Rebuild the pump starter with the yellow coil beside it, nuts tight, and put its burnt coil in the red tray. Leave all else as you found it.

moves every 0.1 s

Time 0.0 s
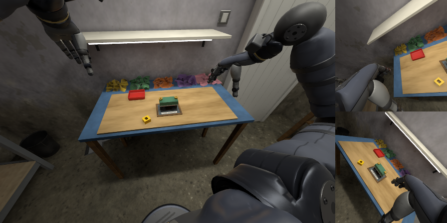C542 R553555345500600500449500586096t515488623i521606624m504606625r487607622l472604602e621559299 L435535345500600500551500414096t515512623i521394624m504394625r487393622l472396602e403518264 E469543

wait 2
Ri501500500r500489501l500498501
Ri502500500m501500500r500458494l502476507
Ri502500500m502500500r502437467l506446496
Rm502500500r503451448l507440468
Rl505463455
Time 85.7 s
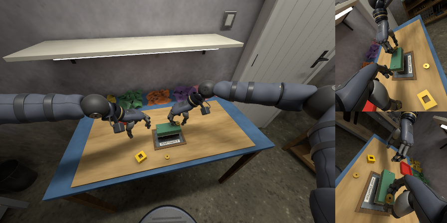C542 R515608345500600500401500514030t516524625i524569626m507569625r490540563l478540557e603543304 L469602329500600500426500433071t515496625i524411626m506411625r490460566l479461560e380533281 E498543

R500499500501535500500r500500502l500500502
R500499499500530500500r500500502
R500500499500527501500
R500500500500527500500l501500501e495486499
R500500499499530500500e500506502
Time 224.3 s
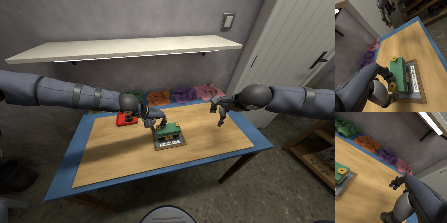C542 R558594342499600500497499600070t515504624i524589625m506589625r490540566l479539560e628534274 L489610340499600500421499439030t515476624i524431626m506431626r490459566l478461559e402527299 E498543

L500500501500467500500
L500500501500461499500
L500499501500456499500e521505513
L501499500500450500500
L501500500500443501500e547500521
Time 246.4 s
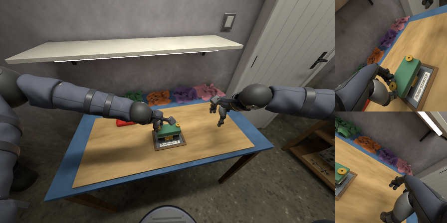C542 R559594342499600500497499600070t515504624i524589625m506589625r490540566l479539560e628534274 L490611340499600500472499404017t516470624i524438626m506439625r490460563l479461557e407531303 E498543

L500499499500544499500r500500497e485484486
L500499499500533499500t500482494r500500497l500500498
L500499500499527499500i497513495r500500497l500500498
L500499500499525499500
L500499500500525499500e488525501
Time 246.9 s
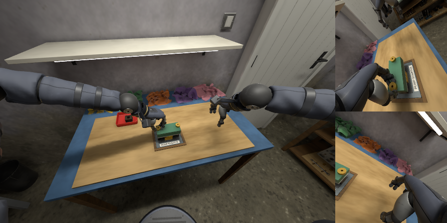C542 R559594342499600500497500600070t515504624i524589625m506589625r490540566l479539560e628534274 L489611340499600500417499444017t515470624i524438625m505439625r491460559l479460553e403527299 E498543

L500499500500528499500t500488496i499509497m501507497r500499498l500499499e481549502
L499499500500532500500e486554503
L499499500500534500500t500487496l500499499
L499499500500537500500t501484496i498510497m500509497r499498499l500499499
L499499499501545500500t501482494i497511496m499510496
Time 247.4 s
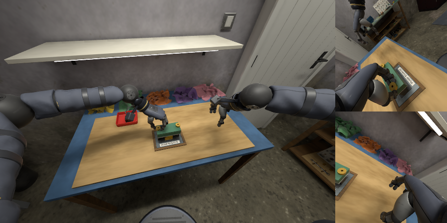C542 R559594342499600501497499600070t515504624i524589625m506589625r490540566l479539560e628534274 L489610340500600500400500504017t515470624i524438625m507438625r490459556l479459551e400549302 E498543

L499499499501552500500t501485496i498510497m499509497e532517519
L499500500500557500500t500487496i498509497m500508496r500499499
L500499500500559500500e550505521
L500499500500559501500r500499500
L499499500500552501500
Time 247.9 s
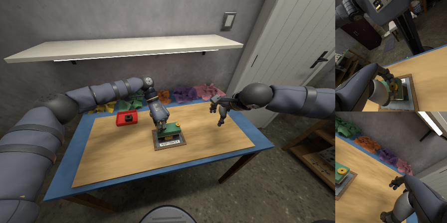C542 R559593342499600500497500600070t515504624i524589625m506589625r490540566l479539560e628534274 L490610340500600500453500588017t514470624i524438625m507438625r490457556l478459551e423555313 E498543

L499499500500530500500t501484496i498510497m499509497e528497507
Lt501482494i498511496m499510496
L499499499501501501500i498512496
Lt500488496i499509497m500507497
Lt500486496m500507497
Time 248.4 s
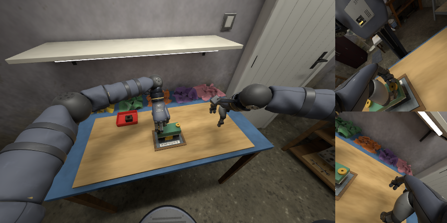C542 R559594342499600500497500600070t515504624i524589625m506589625r490540566l479539560e628534274 L490611340500600500477500597017t515471624i524439625m506439625r490457556l478459551e430555314 E498543

Lt500490498i499506499m500505498
L499499500t500498500i499501500m500501500
L499499500500494500500t500501500i499499500m500499500
L499499500500476500500t500502500i500498500m500498500
L499500500500459500500t500503499i500497499m500497499e462501490
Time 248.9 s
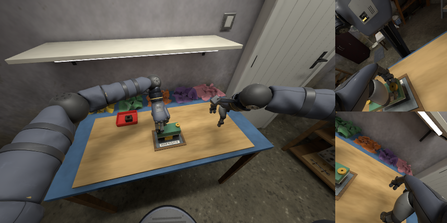C542 R558594342499600501497499600070t515504624i524589625m506589625r490540566l479539560e628534274 L489610340499600500463500593021t514473624i524437626m506437625r490457556l478459551e425555313 E498543

L499500500500448500500t500503500i500496500m500496500
L499500500500442500500t500502500i500497500m500497500e450495481
L500500500500441499500i500497500m500497500
L501499499501444499500r500500503l501502502e460481478
L501499499501453499500t501500500r500502506l500502505e474471483
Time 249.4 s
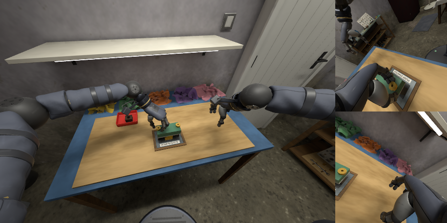C542 R559594342499600500497500600070t515504624i524589625m506589625r490540566l479539560e628534274 L489611340499600500401499517029t514476624i524432625m506432625r490457557l479459551e402551304 E498543

L500499499500461499500r500501504l500501504
L500500500500465499500r500502505l500500502
L500500500500467500500r500501504l500500502e500467494
L501499499500470500500r500502503e510460497
L501499499500472500500r500500502
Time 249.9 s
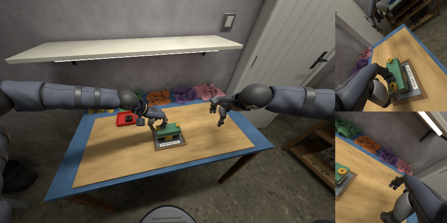C542 R559594342499600500497500600070t515504624i524589625m506589625r490540566l479539560e628534274 L489610340500600500411500454029t515476624i524432625m506431625r490460564l478461557e400533300 E498543

L500500499500472500500l501500502
L500500500500470500500r500500501
L500500501500464500500
L500500501500460500500l500500501
L500500501500455500500e524504515
